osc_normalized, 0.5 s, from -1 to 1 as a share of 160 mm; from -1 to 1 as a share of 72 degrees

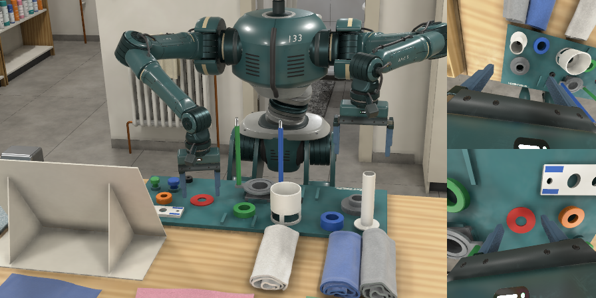R 480 -149 43, 0 0 -100, 25 -97 0, 78. L 511 274 206, 0 0 -100, 0 -100 0, 110. Base. Camera 2061 303 886, -89 -22 -40, -22 98 -4

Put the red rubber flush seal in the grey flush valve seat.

[-0.006, -0.001, -0.085, 0.000, 0.000, 0.000, -0.42, 0.000, 0.000, 0.000, 0.000, 0.000, 0.000, -1.00, 0.000, 0.000, 0.000]
